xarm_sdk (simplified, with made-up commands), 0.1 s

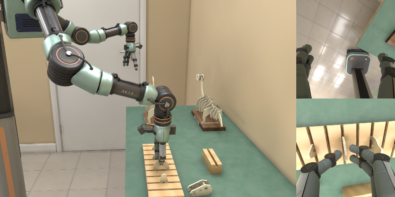R 375 -548 68, 5 12 -99, 42 90 13, 15, tips 0 -16 146, 12 15 147, -12 15 146. L 643 251 242, 0 0 -100, 0 -100 0, 126, tips 0 75 145, 12 -74 147, -12 -74 147. Base. Camera -89 -1280 568, 47 83 -30, 87 -49 1
right.set_servo_cartesian([374.6, -547.5, 68.0, 172.6, -0.2, 154.7])
right.set_gripper_position(98)
right.move_thumb(0.0, -16.4, 145.8)
right.move_index(11.5, 15.2, 146.5)
right.move_middle(-11.5, 15.4, 146.3)
left.set_servo_cartesian([642.6, 251.2, 241.9, -179.9, 0.1, 0.0])
left.set_gripper_position(850)
left.move_thumb(0.0, 75.1, 145.4)
left.move_index(11.5, -74.1, 146.5)
left.move_middle(-11.5, -74.1, 146.5)
base.move(0.0, 0.0, 0.0)

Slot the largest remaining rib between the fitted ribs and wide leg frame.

right.set_servo_cartesian([374.3, -547.6, 65.2, 172.9, 0.0, 154.6])
right.move_thumb(0.0, -17.0, 145.6)
right.move_index(11.5, 15.3, 146.5)
right.move_middle(-11.5, 15.5, 146.3)
left.set_servo_cartesian([642.2, 251.0, 241.9, -180.0, 0.1, 0.0])
